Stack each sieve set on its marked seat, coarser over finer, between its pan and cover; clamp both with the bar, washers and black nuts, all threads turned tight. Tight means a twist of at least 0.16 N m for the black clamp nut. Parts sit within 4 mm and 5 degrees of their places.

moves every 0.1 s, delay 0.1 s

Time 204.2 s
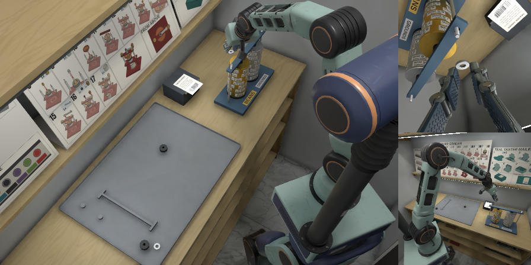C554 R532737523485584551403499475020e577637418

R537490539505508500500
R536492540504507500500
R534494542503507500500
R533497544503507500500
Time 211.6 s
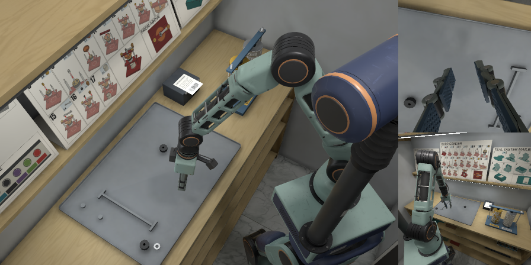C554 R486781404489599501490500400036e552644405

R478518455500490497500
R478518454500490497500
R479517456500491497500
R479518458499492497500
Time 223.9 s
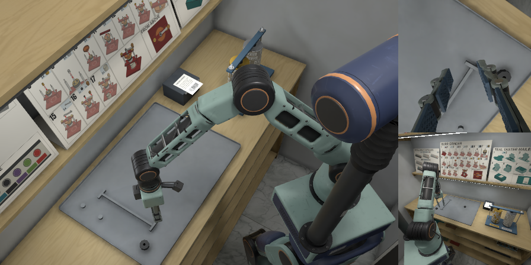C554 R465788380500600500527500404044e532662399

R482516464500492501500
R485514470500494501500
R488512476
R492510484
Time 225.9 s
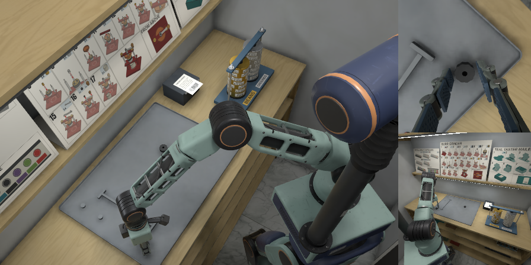C554 R456804361500600500538500407037e520680387

hold
hold
R500500500500500500494
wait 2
R501493501
R503487505
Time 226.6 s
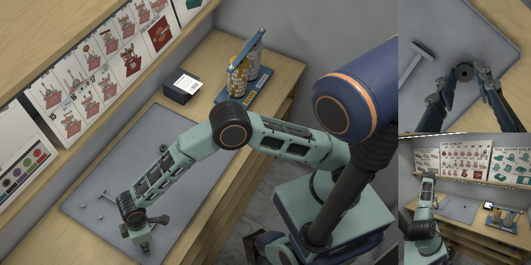C554 R456804361500600500538500407031e520680387

R507483514
R512483524499501500500
R517482535499503500500
R520480542500504500500
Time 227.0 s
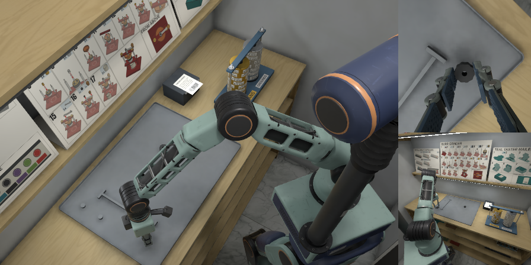C554 R459797367499600499537500407031e523673391

R522479545501504499500
R523480545501504499500
R523481546500505499500
R523481547500506499500
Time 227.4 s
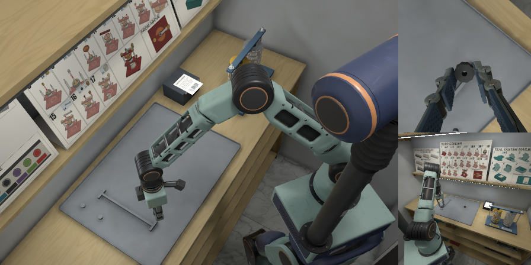C554 R468789386498600500532500405031e533661402

R523481547500506499500
R524481546500506499500
R523481546500506500500
R523481547501507500500
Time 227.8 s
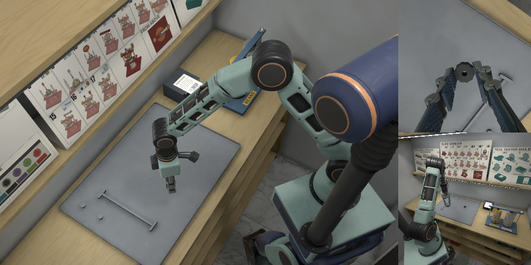C554 R478780406499600499523500403031e544653411

R523481547501507499500
R523481546500507499500
R524482547500507499500
R524482547500507499500
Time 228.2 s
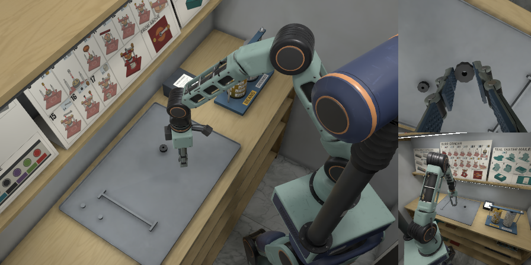C554 R488772427499600500513500401031e556647417

R523482547500507500500
R523482547501507500500
R523482547501507500500
R523482547500507499500
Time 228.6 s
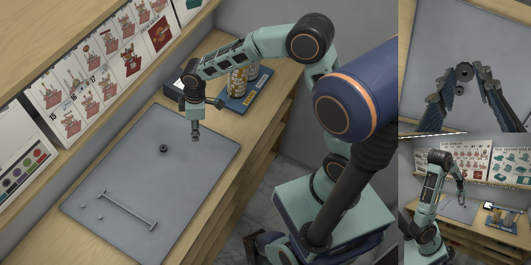C554 R498764448499600500502500400031e565643421

R523482547500507499500
R523482547500507500500
R523482547501507500500
R524482547501506500500
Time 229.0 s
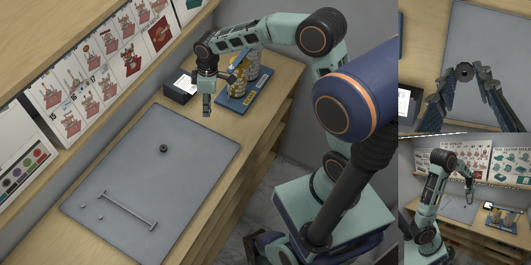C554 R508756468499600500491500400031e572643426

R524483546500506499500
R524483547500506499500
R523483548500506500500
R523483547501506500500
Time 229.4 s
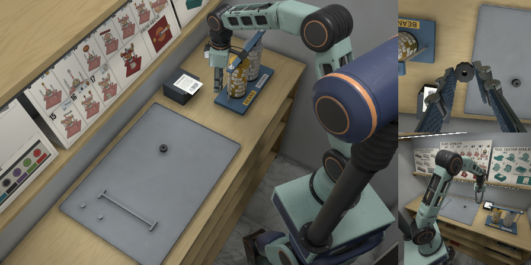C554 R519748489500600500482500402031e576645432

R524484547501505500500
R522485546501505500500
R521486543500504500500
R519489537500503500500
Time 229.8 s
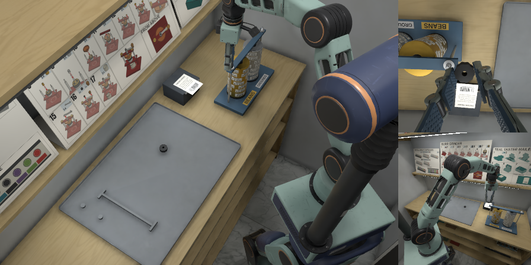C554 R528741510499600500474500403031e578650440

R516492531501503500500
R512494526
R509497518
R506500512
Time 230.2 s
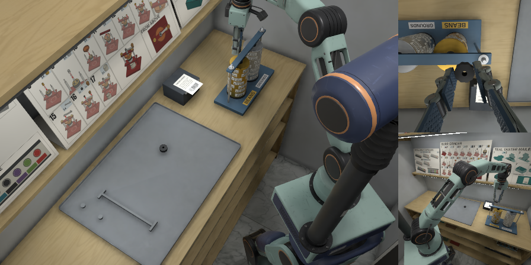C554 R535737524499600500470500404031e579657448

R503500506
hold
R500500500
hold
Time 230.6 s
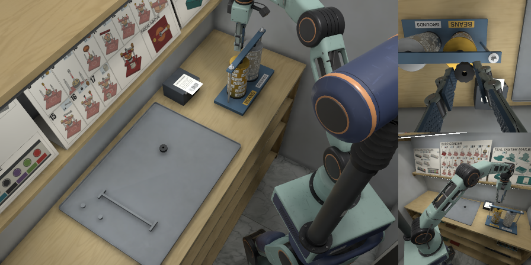C554 R537736527499600501470500404031e579659450

hold
B502497500
B506491500
B512484500
B516478500
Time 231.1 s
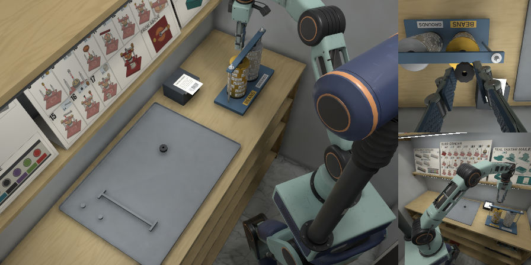C554 R539736530500600501470501404031e580659452

B519473500
B522470500
B524467500
B525466500
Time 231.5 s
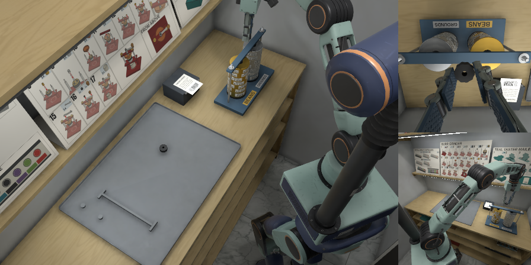C554 R547736542499600501470501404031e587659463

B525465500
B524466500
B523468500
B520472500
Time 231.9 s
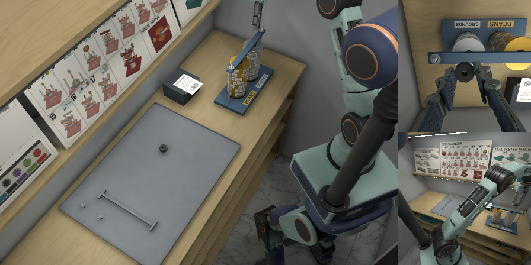C554 R557737558499600501470500404031e597659479

B517477500
B513482500
B509488500
B504494500
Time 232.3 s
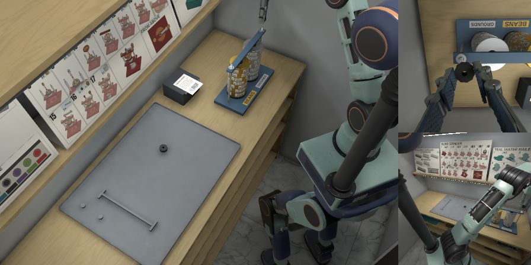C554 R563737568499600501470500404031e604659490

hold
hold
hold
hold
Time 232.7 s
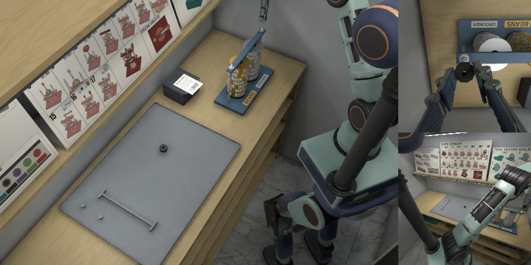C554 R563736569499600501470500404031e605659492

R498500501
R497500501
hold
hold
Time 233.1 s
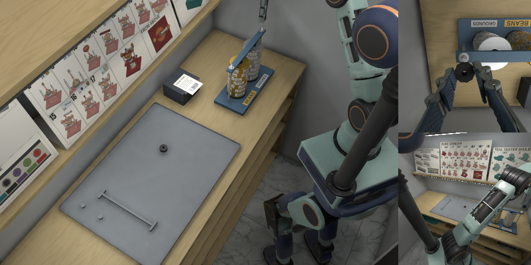C554 R563737569499600501470500404031e605659492

hold
R502505500
R504511499
R504514498
R503512499
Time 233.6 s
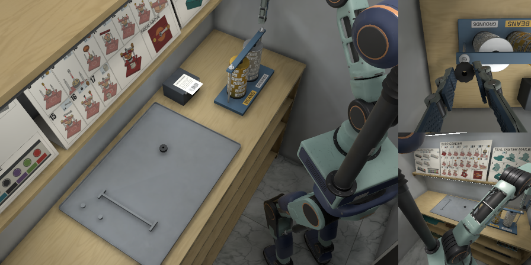C554 R563739569499600501470500404031e605659492

R502511499
R501510500
R500508500
R500505500
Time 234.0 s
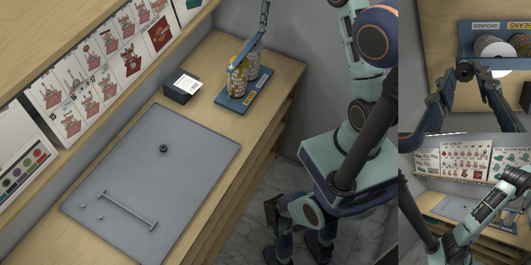C554 R564744569499600501470500404031e606659492

R500504500
R500504500
R500504500
R500504500
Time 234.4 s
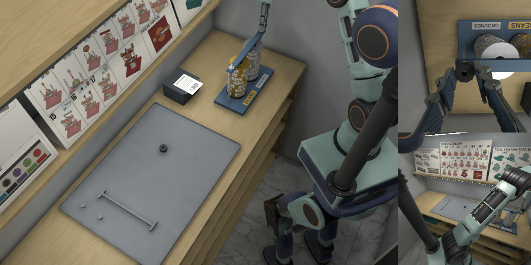C554 R564746569499600501470500404031e606660493

R500504500
R500503500
hold
hold
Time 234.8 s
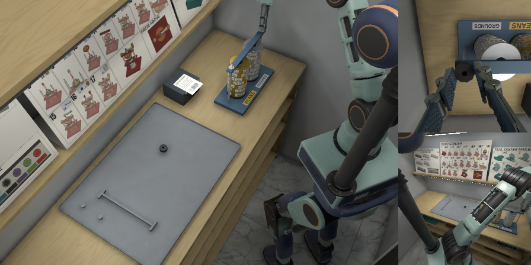C554 R564747569499600501470500404031e605660493

R500501500500515500500
R500501500500531500500
R500501500500543500500
R500501500500551500500
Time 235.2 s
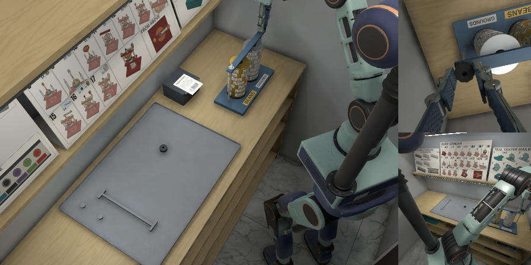C554 R564747569499600501443500418031e604660492

R500501500500555500500
R500501500500556500500
R500501500500556500500
R500501500500556500500
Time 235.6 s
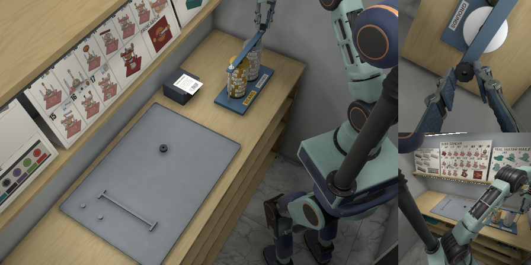C554 R564748569499600501401499486031e600660490

R499501500500555500500
R499501500500555500500
R499501500501556500500
R499500500501556500500
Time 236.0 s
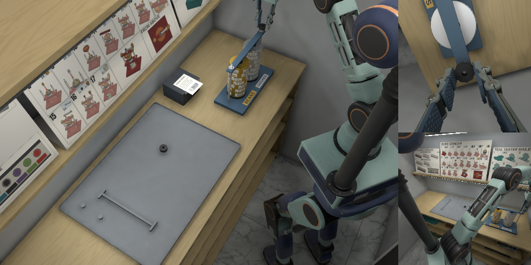C554 R565748569499600500423499563031e596660489

R499500500500556500500
R499500500500556500500
R499500500501555500500
R499500500501555500500
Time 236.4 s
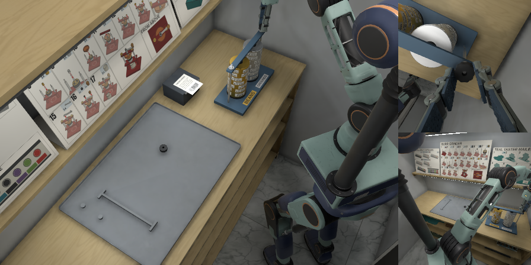C554 R565748569499600500496500600031e591661487

R499500501501555500500
R499500501501554500500
R499500501501547500500
R499500501501537500500
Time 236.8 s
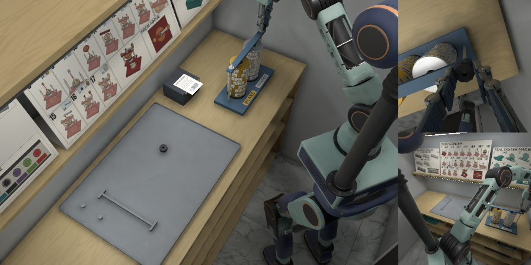C554 R565748568499600500569500572030e587662485

R499500501501521500500
R499500501500507500500
hold
hold
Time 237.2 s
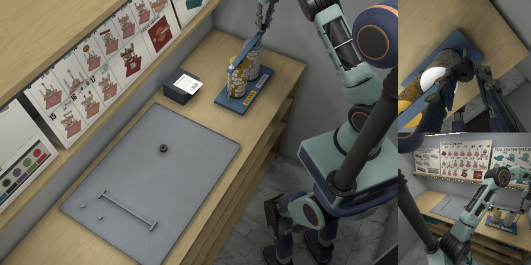C554 R565748568499600500586501551030e585663484

R499500501501499500510
R499500501501499500508
hold
hold
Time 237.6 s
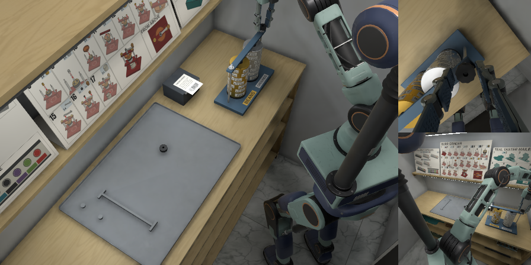C554 R564748569499600501586500551039e584663484

R501499500500497500500
R501500500500483500500
R501500500500466500500
R500500500499454500500
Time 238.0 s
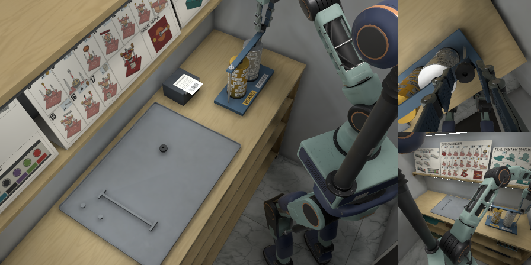C554 R564748569499600501575500566039e585663484

R500500500499448499500
R500500500500445500500
R500500500500444500500
R501500500500444500500
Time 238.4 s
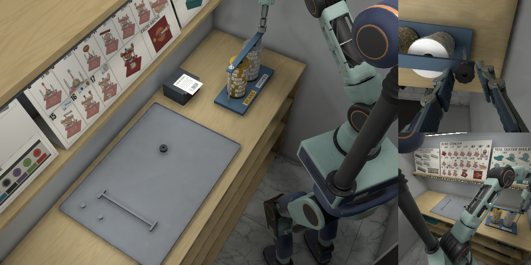C554 R564748569500600501507499600039e589661486

R500501501499444500500
R500500500499445500500
R500500500500445500500
R500500500500445500500
